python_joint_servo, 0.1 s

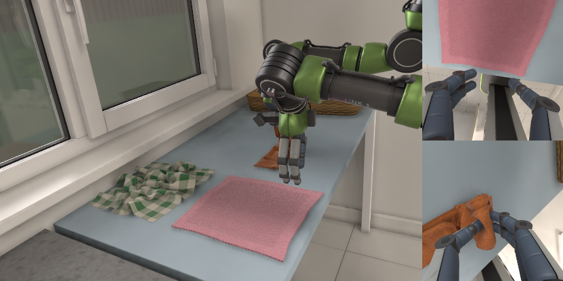R joints -3 9 90 11 -91 120, 509 -231 868, -17 -41 -89, -39 -80 45, 5, tips 0 -20 144, 12 2 147, -12 3 146. L joints 0 -17 120 40 -97 102, 352 149 897, 0 0 -100, 8 -100 0, 56, tips 0 37 146, 12 -36 146, -12 -36 147. Torso joints 709. Base. Camera 126 782 1231, 53 -77 -35, -84 -53 -12
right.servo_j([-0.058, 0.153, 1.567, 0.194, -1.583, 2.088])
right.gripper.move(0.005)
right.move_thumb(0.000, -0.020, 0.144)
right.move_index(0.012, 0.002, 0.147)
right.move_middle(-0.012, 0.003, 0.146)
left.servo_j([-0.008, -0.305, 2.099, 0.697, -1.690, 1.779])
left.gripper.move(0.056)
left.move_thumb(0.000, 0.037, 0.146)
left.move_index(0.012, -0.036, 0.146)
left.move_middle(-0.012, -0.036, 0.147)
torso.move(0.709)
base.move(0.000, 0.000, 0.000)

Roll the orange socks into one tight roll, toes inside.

right.servo_j([-0.230, 0.205, 1.455, -0.007, -1.638, 2.005])
right.gripper.move(0.000)
right.move_thumb(0.000, 0.000, 0.136)
right.move_index(0.012, -0.016, 0.137)
right.move_middle(-0.012, -0.014, 0.137)
left.servo_j([-0.007, -0.306, 2.100, 0.698, -1.690, 1.778])
